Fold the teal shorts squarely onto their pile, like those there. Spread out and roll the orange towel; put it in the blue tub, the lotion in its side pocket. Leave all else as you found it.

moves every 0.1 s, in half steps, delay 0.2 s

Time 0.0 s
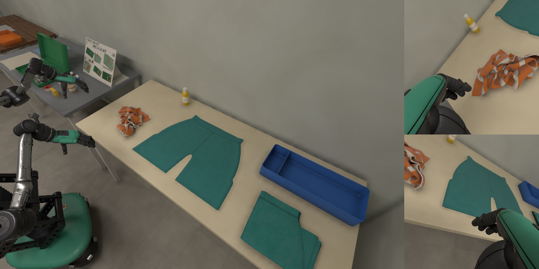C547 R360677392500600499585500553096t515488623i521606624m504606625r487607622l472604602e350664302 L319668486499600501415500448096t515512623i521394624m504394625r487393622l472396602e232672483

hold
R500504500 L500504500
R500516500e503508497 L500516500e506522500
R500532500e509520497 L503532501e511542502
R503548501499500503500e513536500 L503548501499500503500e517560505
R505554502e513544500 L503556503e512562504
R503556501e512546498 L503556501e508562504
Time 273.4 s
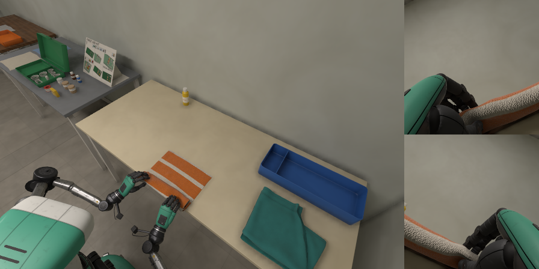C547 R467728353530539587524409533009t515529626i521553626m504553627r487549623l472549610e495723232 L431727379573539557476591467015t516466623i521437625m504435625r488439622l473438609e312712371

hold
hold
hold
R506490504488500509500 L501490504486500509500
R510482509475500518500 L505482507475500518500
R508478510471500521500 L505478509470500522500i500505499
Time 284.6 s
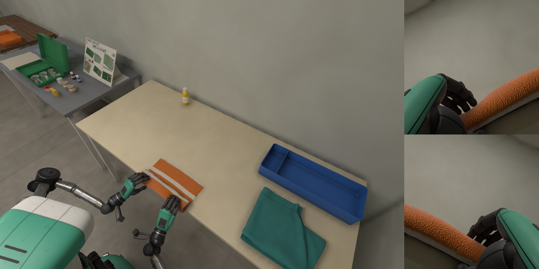C547 R467732352531534589520406529033t515523625i521571626m504571626r487570622l473572609e494725232 L431730379574533559480594473033t515477624i521429625m504430625r487429622l473428609e313714371

R501492502499500503500t500512497i500494499m500496499l500496500 L503490501t500491498i500504499m500503499
R501490502 L501490502498500501500t500490499i500505500l500502500
R501492502498500501500 L501492502m500503500r500502500
R501492502498500501500t501506499i499495499m500498500r500498500l500498500 L501492502498500501500t501494499i500504500m500503500r500503500l500502500
R501490502496500501500m500498500r500497500 L501490502497500503500t501493499i500506499m500505500r500504500l500503500
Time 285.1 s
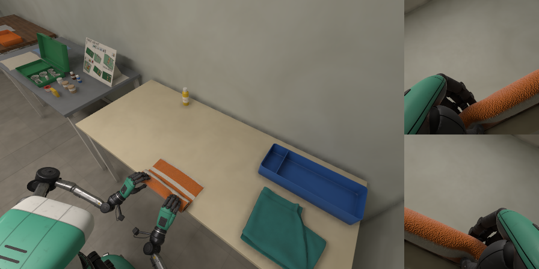C547 R467730353531535588521407529022t515531623i521567625m504568625r487566622l473567609e495724232 L432729379574534558479594472024t515471623i521432625m504432625r487434622l473432609e313713371

R500490500497500503500 L500488500497500503500l500503500
R500490500497500503500t501507499i500495499m500497499l500499500 L500490500496500501500i500506499m500504499r500503499l500503500
R500490500497500503500r500498499 L500492500494500502500t500492498i500506499m500504499r500503499l500503500
R500492500496500501500l500499500e507488502 L500492500i500506499m500504499r500503500
R500494500496500501500t500507498i500494499m500497500r500497499l500498500 L500494500499498503500t500491498m500504499r500503500
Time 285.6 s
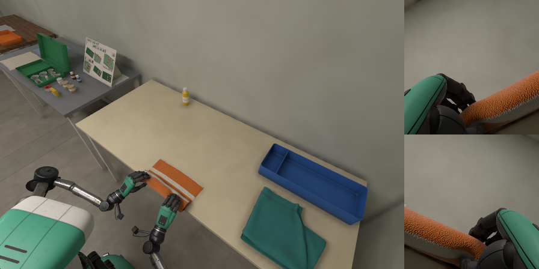C547 R468728353530538587523408532020t516532623i521566625m504567625r487564622l473565609e495723232 L432727380573538557477592468021t516470624i521434625m504435625r487437622l473437609e312712371

Li499506499m500504499l500501500
Rt500508498 L500498500500500500500
R499500498i500494498m500497499 Lt501491498i500507499m500504499r500502500l500501500
Rr500498500l500499500 Li500506498m500504499r500503500l500502500
R502498499499500503500m500497499 L500498500498500501500t502491498i500506498
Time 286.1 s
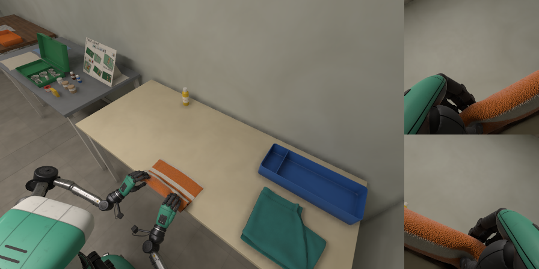C547 R468727353530540587523409534019t516532623i521565625m504565625r487562622l473563609e496721233 L432726380572539557476591468018t514469624i521435626m504437625r487439622l473438609e312712371

R503492501489502510500 L499490504486498509500t502490498i500506498m500504499
R504484505478502516500 L500482506474498516500
R504484505473502520500i499494499 L503482508471500519500r501502499
R506486506473500520500 L505488507473500520500i499506499m501504499l500501500
R506488506473500518500 L505490509473500520500t501489497i499507499r500503499e503468509
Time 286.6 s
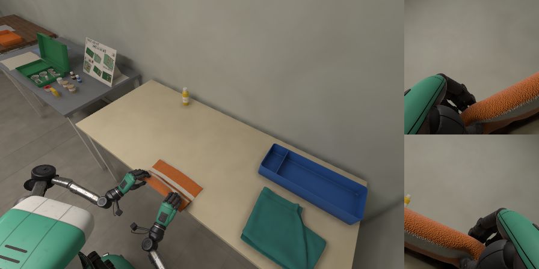C547 R468726354526553581533417544018t515531624i521565625m504565625r487562622l473562609e497719234 L432724380568553550468583455017t514469624i522436625m504438625r487441622l473440609e311708372

R507490508473500518500t501510498r501498500 L505488509473500518500m500504499l500501500
R505490509473500520500 L506488511473500518500m500505499l500501500
R505490509473500520500t501511497m500497499l500499500e511470519 L506490511473500520500t502488497i500507498l500501500
R506490506473500518500i500494499r500498499 L507490508473500520500r501503500l500501500
R507490508473500518500 L505490509473500520500t502487497l500501500
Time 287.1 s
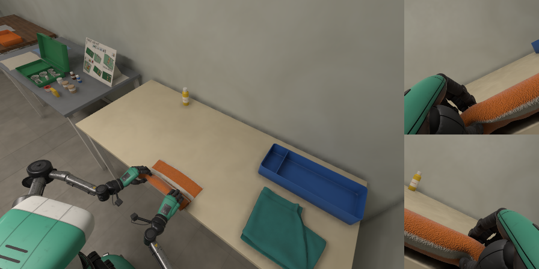C547 R470724355515574565545436562018t516531624i521564625m504564625r488561622l473562609e500713238 L434723382557575535455564437016t514469624i521438626m504439626r487442622l473442609e313701374

R508492510471500521500m500497500 L507492512471498521500
R509492512470500522500i500494498r500498500l499499500 L510492516470498522500i499507498m500505498r500502499l500501500
R509494512468500522500t500512497 L510494516468500522500r500502499
R509494512468500524500l500499500 L509494514468500522500l500501500
R509494514468500524500e502476540 L509494514468500522500t502486496
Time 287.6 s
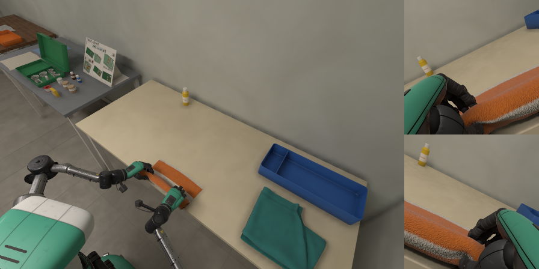C547 R471723357500590544555463575017t516530624i521563625m504563625r487560622l472560609e501707245 L435722385541590513446536424016t515470625i521439625m504440626r488444622l473443609e318695376

R511494513468500522500i499494499m500497499 L512494515470500524500e538476512
R511494513468500522500r500498500 L510496516470500524500r500502500e538476510
R509494514468500524500l500499500 L510496516468500522500
R509496514468500524500t501514496i500494498 L510496516468498522500
R509500514468500522500r500498499 L511500517468498524500
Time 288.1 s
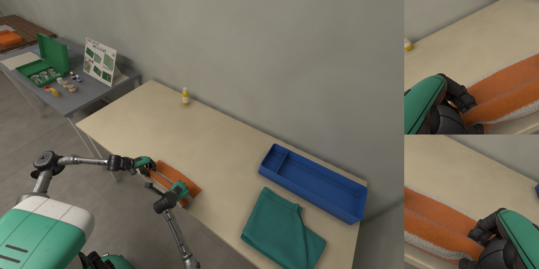C547 R473722360480597517559498581017t515530625i521562625m504562625r487559622l473560609e501702256 L437721387522597486442502419015t515470625i521439625m504440625r487444622l473444609e328690379

R512502515470500522500 L512502517470500524500
R512502517470500522500 L512502517470500522500
R512502517468500522500 L510502516470500522500
R512502515470500522500 L510504516470498522500
R509504514473500520500 L510506516473500520500
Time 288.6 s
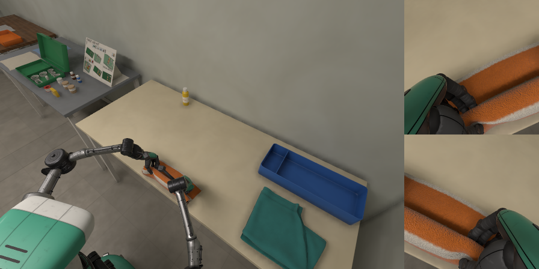C547 R475723363461591490556532577017t516530625i521562625m504562624r487558622l473559609e497699270 L439721391503591459445467423015t515470625i521439625m504440625r487444622l473444609e342688380

R509504512476500517500 L509506514477500519500
R509506512478500515500 L509504512478500516500
R509506512478500515500 L507506512480498516500
R509506514478500516500 L507508514480500516500
R509506512478500516500 L509508514480500516500
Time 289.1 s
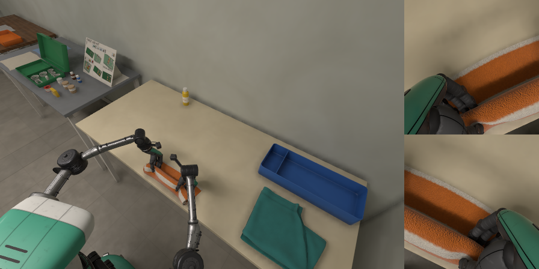C547 R477724366447580470548557567017t516530625i521562625m504562624r487558622l473559609e491696282 L441722393489579440452443433015t515469625i521439625m504440625r487444622l473444609e356688379

R510506511484500510500 L509506512485500512500
R508506510491500505500 L506506511492500507500
R507506508493500505500 L505506509496500506500
R507506508 L505508509495498504500
R508504510 L506506511500498500500
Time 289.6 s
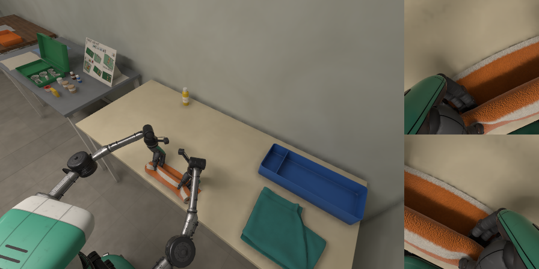C547 R479725368440570461542569559017t516530625i521562625m504562624r487558622l473559609e484693291 L443724396482570431458431441015t515469625i521439625m504440625r487444623l473444609e368687375

R508502510503500497500 L505502509503500497500r500502499
R505498509506500494500t500510497i500496499m500499500r500501500l500502500 L505498509507500495500t501490497i500504499m500502499r500499499l500498500
R506498506509500495500t499504499i500501500m500502501r500505500l500506500 L507498508507500495500t500496499i500500499m500499500r500495499l500494500
R506498506507502495500t499496500i500506501m500507501r500510500l499511500 L505498509507500495500t500505500i500493500m500491500r500488499l500490500
R507500508507502495500t499499499i500502500m500503500r500506500l500506500 L505500509507500495500t500501500i500498500m500497500r500494499l500493500
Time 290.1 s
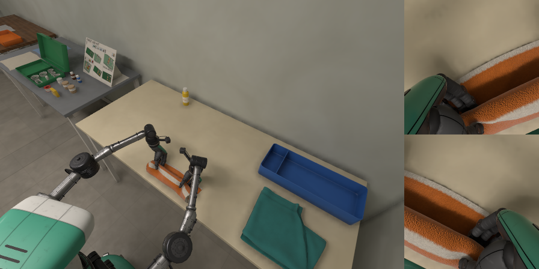C547 R481726371442572463544566561018t516529625i521563625m504563625r487561622l473561609e482692292 L445725398484572432457433440016t515469625i521438625m504439626r487441622l473441609e370687374

R505500509507500495500t499494499i500506500m501507500r500508500l500508500 L505498509509500495500t500505500i500494500m500493499r500491500l500491500
R505500509509500495500t499498499i500502500m500502500r500501500l500502500 L507498508509500495500t500502499i500497500m500498499r500498500l500495500
R508498510510500492500t499493499i500507499m500506500r500506500l500507500 L509498512510500492500t499508499i500492500m500493499r500494500l500492500e489492504
R511496513514500491500t500495500i500503500m500502500r500503500l500503500e510496488 L509498514514500491500t499504499i500499500m500499500r500499500l500498500
R510496516515500488500t500491500i500507500m500507500r500508500l500508500 L510496516517500488500t500508500i500495500m500495500r500494500l500494500
